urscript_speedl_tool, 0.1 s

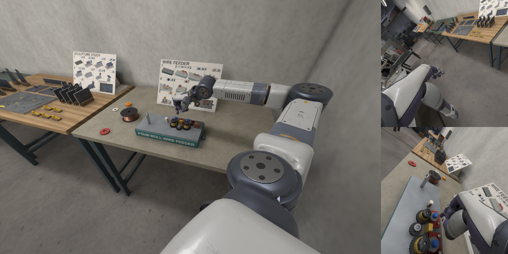R -63 392 592, -18 97 13, -79 -22 57, 0, tips 21 44 81, 17 49 125, 6 44 74, -10 40 67, -22 39 59. L -591 -69 -114, 0 100 0, 81 0 -58, 96, tips 15 12 123, 21 -106 124, 4 -106 125, -13 -107 122, -28 -104 102. Base. Head -54 40. Camera 505, 0 64 77, 100 0 0

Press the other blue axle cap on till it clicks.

speedl(in_tool([0.000, 0.011, 0.034, 0.00, 0.00, 0.00]), a=5) # right
rq_move(255) # right
set_thumb([0.000, 0.000, 0.000]) # right
set_index([0.000, 0.000, 0.000]) # right
set_middle([0.000, 0.000, 0.000]) # right
set_ring([0.000, 0.000, 0.000]) # right
set_little([0.000, 0.000, 0.000]) # right
speedl(in_tool([0.000, 0.000, 0.000, 0.00, 0.00, 0.00]), a=5) # left
rq_move(0) # left
set_thumb([0.000, 0.000, 0.000]) # left
set_index([0.000, 0.000, 0.000]) # left
set_middle([0.000, 0.000, 0.000]) # left
set_ring([0.000, 0.000, 0.000]) # left
set_little([0.000, 0.000, 0.000]) # left
set_base([0.000, 0.000, 0.00])
set_head([0.00, 0.00])
